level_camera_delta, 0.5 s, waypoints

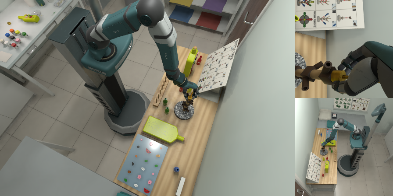R 217 909 399, 7 88 -47, 97 5 24, 23, tips 15 26 124, 21 65 125, 4 63 126. Base. Camera 1163, -5 91 40, 100 6 0

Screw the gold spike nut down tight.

R499500500500500500481t503531490i499483494m501492496 B500500500
